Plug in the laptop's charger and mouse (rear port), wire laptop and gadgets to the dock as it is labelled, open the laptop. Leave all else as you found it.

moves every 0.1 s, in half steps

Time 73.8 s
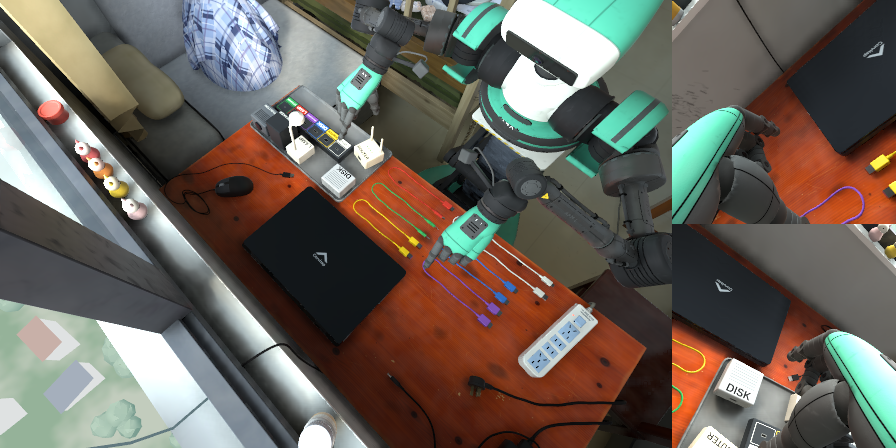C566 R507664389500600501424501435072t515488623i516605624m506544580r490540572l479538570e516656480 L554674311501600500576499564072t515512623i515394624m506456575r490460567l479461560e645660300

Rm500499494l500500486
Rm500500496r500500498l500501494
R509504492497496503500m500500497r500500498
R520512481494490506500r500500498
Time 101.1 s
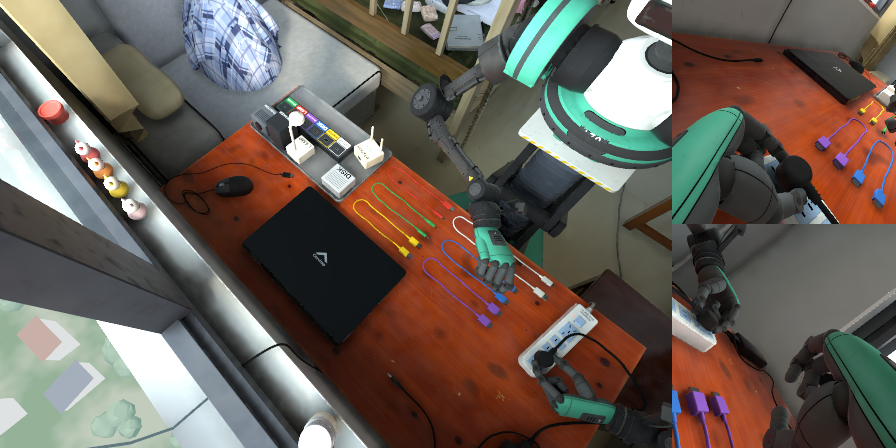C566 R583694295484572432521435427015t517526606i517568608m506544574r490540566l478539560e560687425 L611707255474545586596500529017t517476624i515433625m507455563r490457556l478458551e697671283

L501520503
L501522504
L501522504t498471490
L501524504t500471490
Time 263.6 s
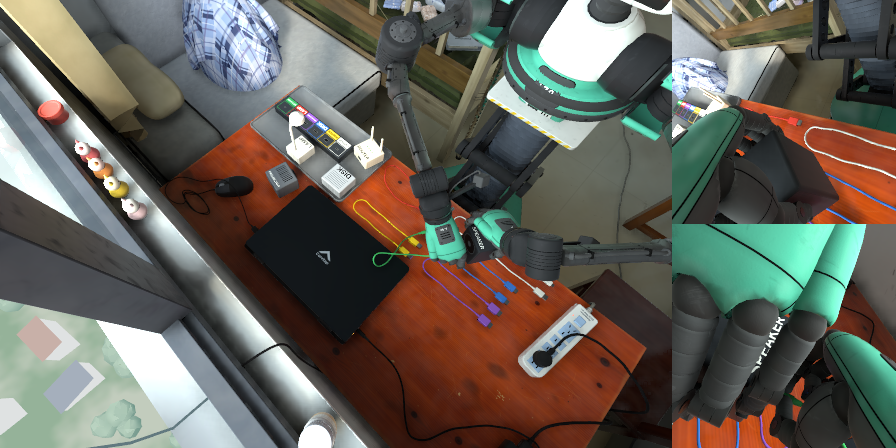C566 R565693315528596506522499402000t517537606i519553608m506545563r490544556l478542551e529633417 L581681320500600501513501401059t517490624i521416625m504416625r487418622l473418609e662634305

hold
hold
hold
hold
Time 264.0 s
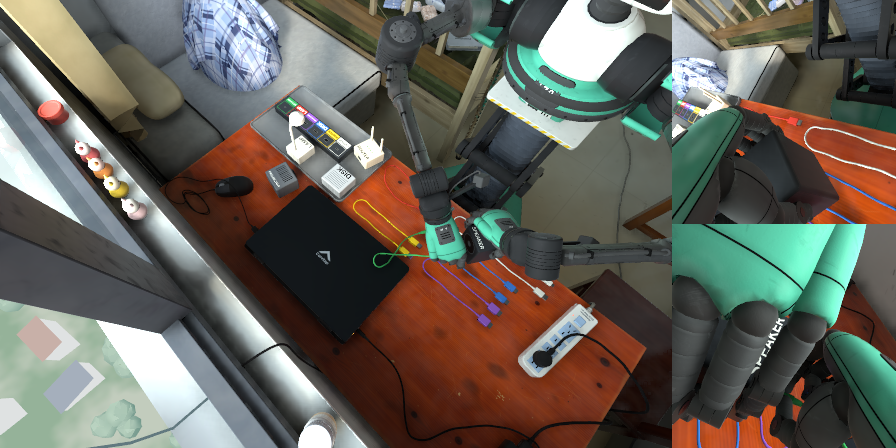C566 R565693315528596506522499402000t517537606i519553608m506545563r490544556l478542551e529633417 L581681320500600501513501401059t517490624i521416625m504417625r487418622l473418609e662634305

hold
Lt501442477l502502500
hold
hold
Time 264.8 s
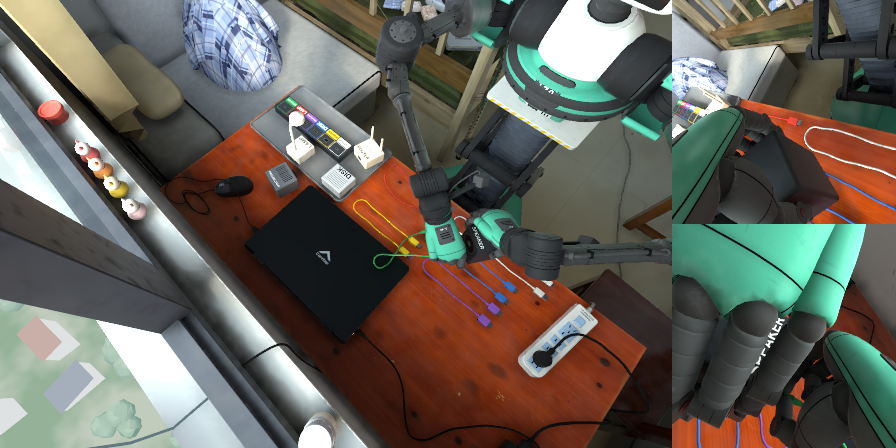C566 R565693315528596506522499402000t517537606i519553608m506545563r490544556l478542551e529633417 L581681320500600501513501401059t517490624i521416625m504417625r487418622l474418609e662634305

hold
hold
Lt500442477l500502500
hold
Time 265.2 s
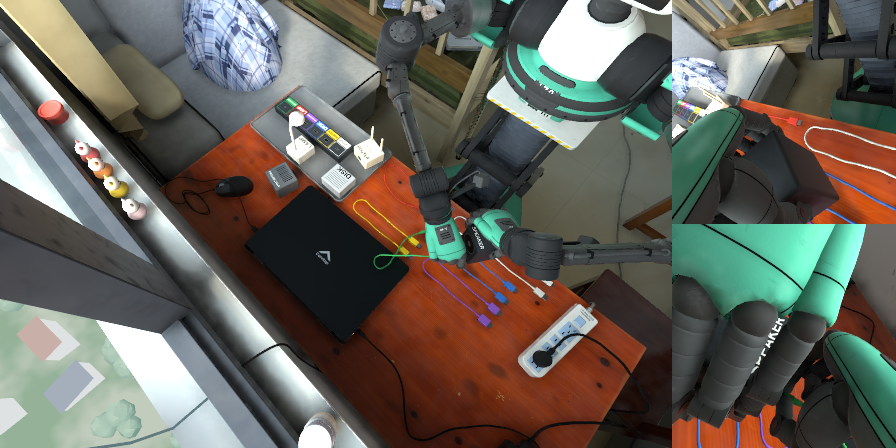C566 R565693315528596506522499402000t517537606i519553608m506545563r490544556l478542551e529633417 L581681320500600501513501401059t517490624i521416625m504417625r487418622l474418609e662634305

hold
hold
hold
hold
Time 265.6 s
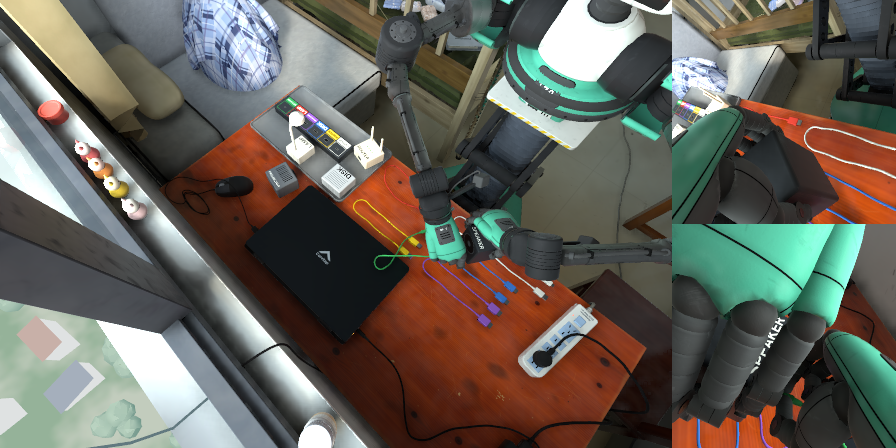C566 R565693315528596506522499402000t517537606i519553608m506545563r490544556l478542551e529633417 L581682320500600501513501401059t516490624i521416625m504416625r487418622l473418609e662634305

hold
hold
hold
hold
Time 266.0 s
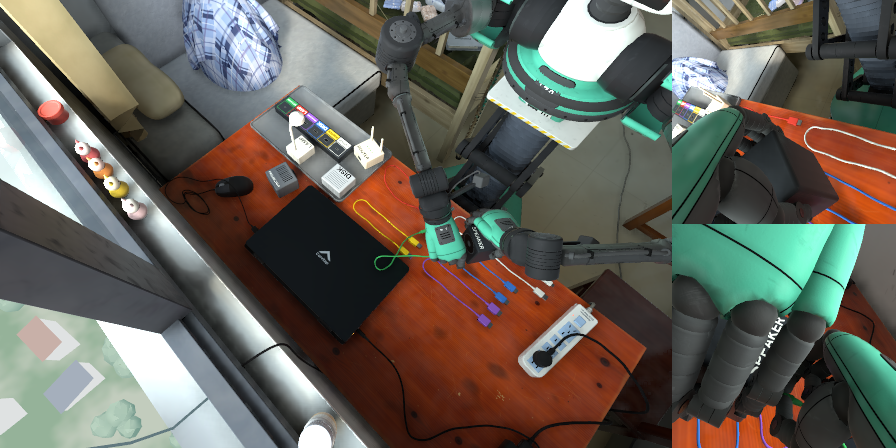C566 R565693315528596506522499402000t517537606i519553608m506545563r490544556l478542551e529633417 L581682320500600501513501401059t516490624i521416625m504416625r487418622l473418609e662634305

hold
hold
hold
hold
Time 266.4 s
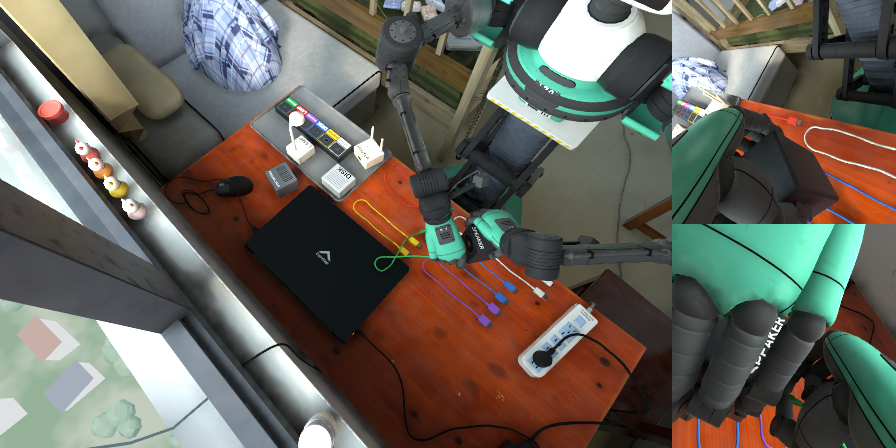C566 R565693315528596506522499402000t517537606i519553608m506545563r490544556l478542551e529633417 L581682320500600501513501401059t516490624i521416625m504416625r487418622l473418609e662634305

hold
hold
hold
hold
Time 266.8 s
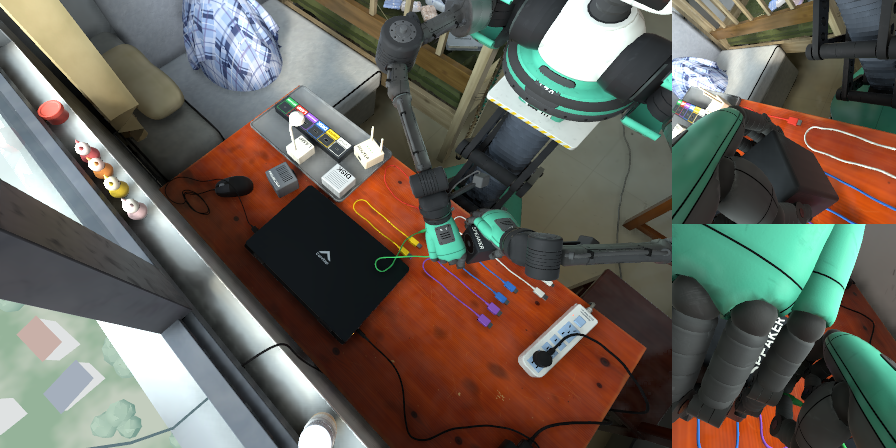C566 R565693315528596506522499402000t517537606i519553608m506545563r490544556l478542551e529633417 L581682320500600501513501401059t516490624i521416625m504416625r487418622l473418609e662634305

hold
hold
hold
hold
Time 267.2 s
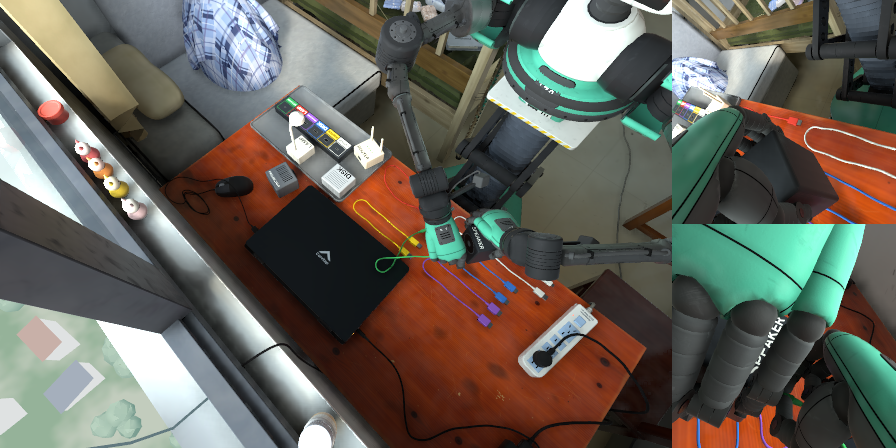C566 R565693315528596506522499402000t517537606i519553608m506545563r490544556l478542551e529633417 L581682320500600501513501401059t516490624i521416625m504416625r487418622l473418609e662634305

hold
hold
Rt506526481i508474473
hold
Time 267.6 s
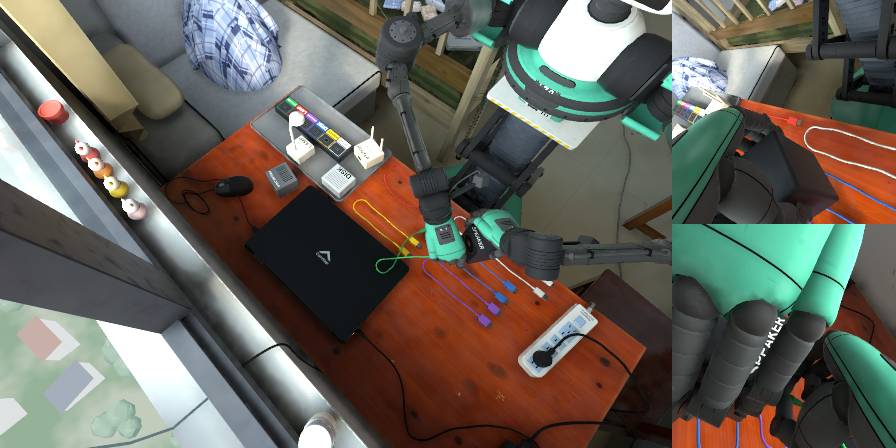C566 R565693315528596506522499402000t517537606i519553608m506545563r490544556l478542551e529633417 L581682320500600501513501401059t516490624i521416625m504416625r487418622l473418609e662634305

hold
hold
hold
hold
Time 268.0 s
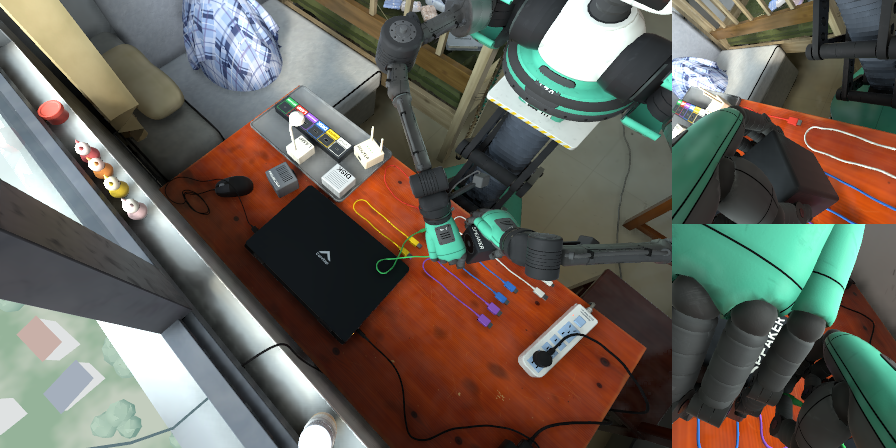C566 R565693315528596506522499402000t517537606i519553608m506545563r490544556l478542551e529633417 L581682320500600501513501401059t516490624i521416625m504416625r487418622l473418609e662634305

hold
Lt499442477m501518496l500503501
hold
hold
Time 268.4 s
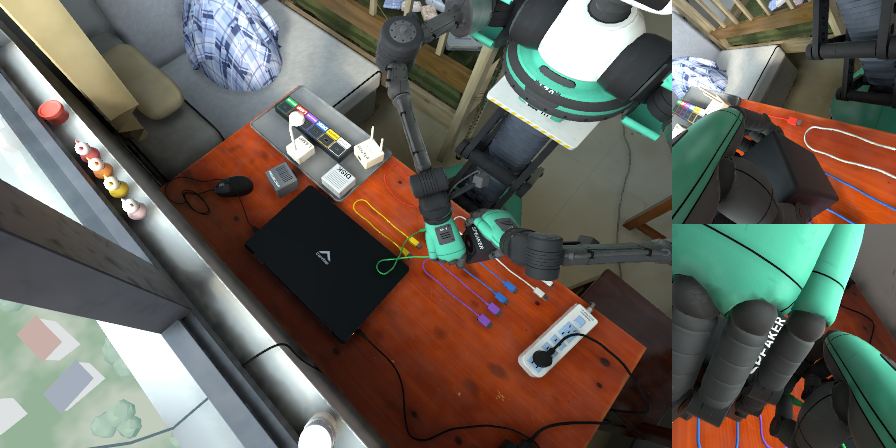C566 R565694315528596506522499402000t517537606i519553608m506545563r490544556l478542551e529633417 L581682320500600501513501401059t515490624i521416625m504417625r487418622l473418610e662634305

Li500535492l501501500
hold
R502496501
R498496499
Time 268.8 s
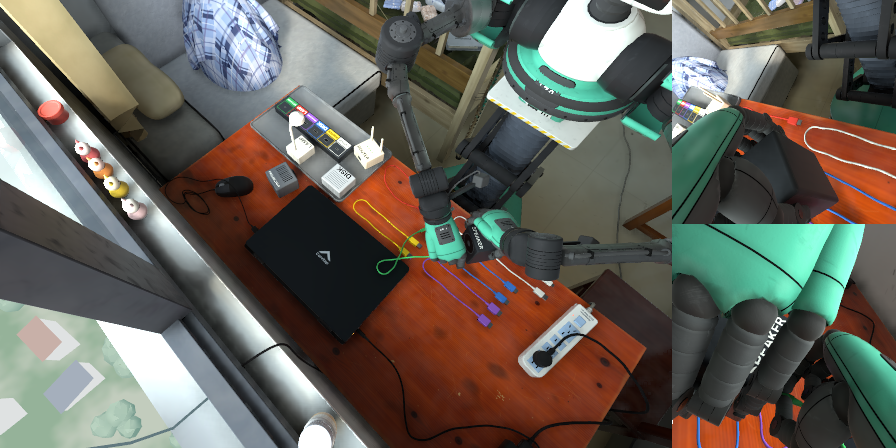C566 R565693315528596506522499402000t517537606i519553608m506545563r490544556l478542551e529633417 L581682320500600501513501401059t514491624i522416625m505417625r488417622l473417609e662634305

R496496499
R494498498 Lt503441477i498534492l499503501
R494498498
R496498499
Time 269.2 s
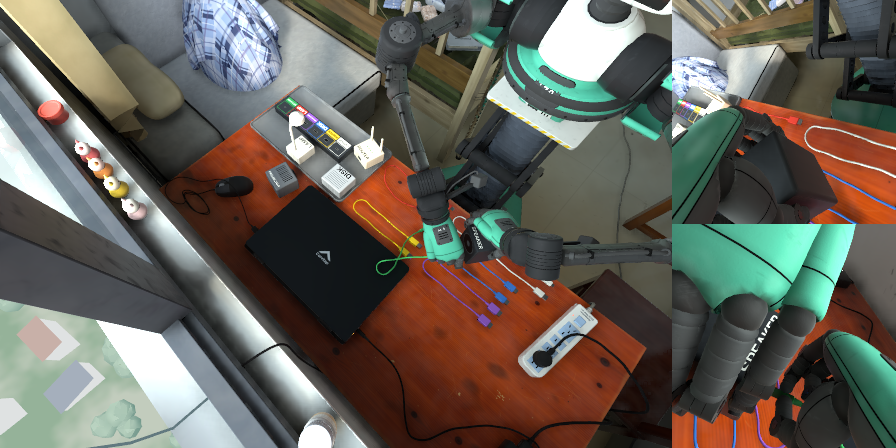C566 R563693315528596506522499402000t517536606i519553608m506545563r490544556l478542551e529633417 L581681320500600501513501401059t513491624i521417625m505417625r488417622l473417610e662634305

hold
Lt504441477m500517496l500502500
Rt505524484i507476476
Rt505526481i507474473
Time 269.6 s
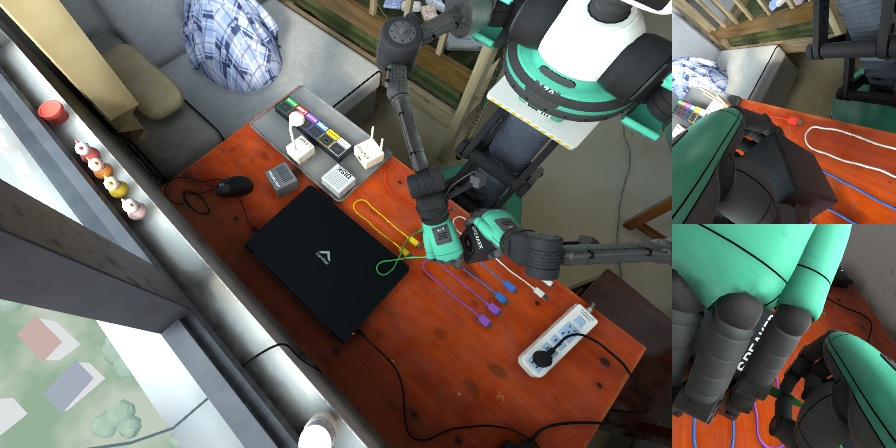C566 R563693315528596506522499402000t517536606i519553608m506545563r490544556l478542551e529633417 L581681320500600501513501401059t514491624i521417625m504417625r487417622l473417609e662634305

Rt505523485i507476477m500500499
Rt504519488i506479480m500501498r500501498l500501499
Rt503515491i504482484
Rt503511495i504486488
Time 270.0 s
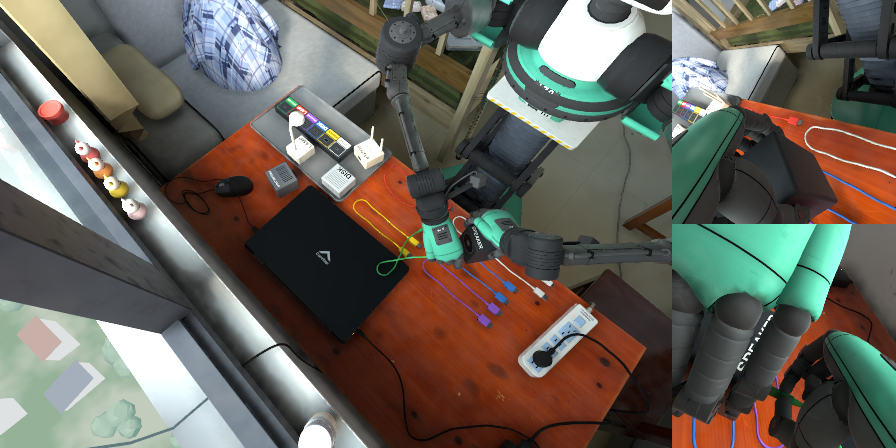C566 R563693315528596506522499402000t517536606i519553608m506546561r490544555l478542550e529633417 L581681320500600501513501401059t514491624i521417625m504417625r487417622l473417609e662634305

Rr499500500
Lt505441477l500503500
Rt502512494m500499501r500499501l500499501
hold
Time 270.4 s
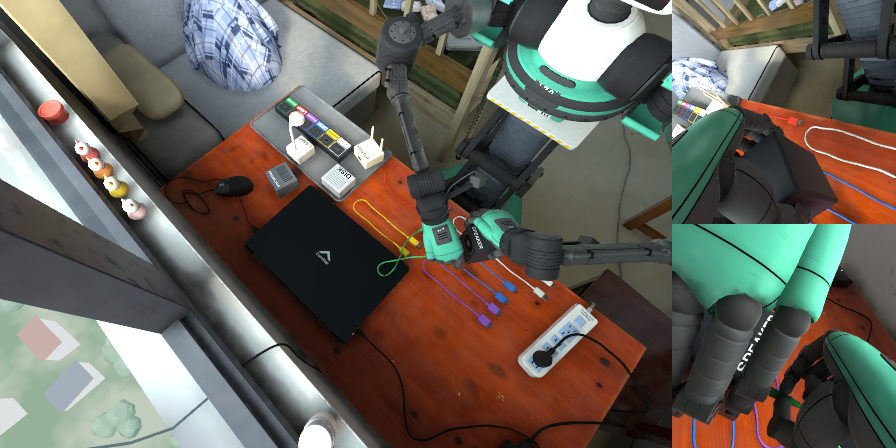C566 R563693314528596506522499402000t518535606i519553608m506546561r489544555l478543549e529633417 L581682320500600501513501401059t514491624i521417625m504417625r487417622l473417609e662634305

hold
Lt505441477l500503501
hold
hold
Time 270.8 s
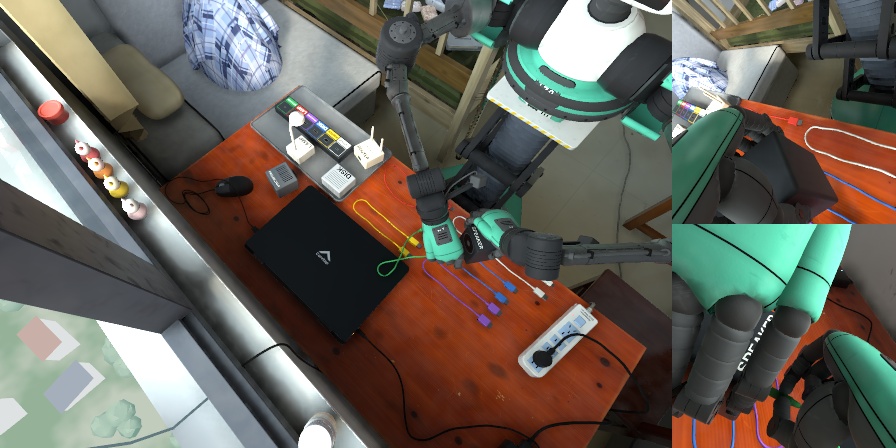C566 R563693314528596506522499402000t518535606i519553608m506545562r490543555l477542550e529633417 L581682320500600501513501401059t515491624i521417625m504417625r487418622l473418610e662634305

Ll500501500
hold
hold
R499500502501498498500
R499500502499494496500
